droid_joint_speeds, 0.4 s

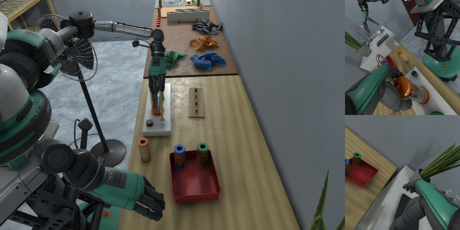R joints 72 80 -55 134 -112 80 -127, 421 -251 303, 0 0 -100, 100 0 0, 96, tips 15 -12 123, 21 106 124, 4 106 125, -13 107 122, -28 104 102. L joints 100 76 -107 85 130 -80 -94, 424 378 184, 0 0 -100, 10 99 0, 58, tips 15 -10 124, 21 -81 126, 4 -83 126, -13 -84 121, -26 -83 111. Torso joints 313. Base. Camera 532 -521 806, -3 75 -66, 100 0 -4

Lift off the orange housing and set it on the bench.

[0.00, 0.00, 0.00, 0.01, 0.00, 0.00, 0.01, 0.00, 0.000, 0.000, 0.000, 0.000, 0.000, 0.000, 0.000, 0.000, 0.000, 0.000, 0.000, 0.000, 0.000, 0.000, 0.000, -0.07, -0.25, 0.06, -0.24, -0.05, -0.42, -0.56, 0.62, 0.005, -0.073, -0.016, 0.000, 0.037, -0.008, 0.000, 0.019, -0.006, 0.000, 0.012, 0.000, -0.001, 0.020, -0.001, 0.000, 0.000, 0.000, 0.000]
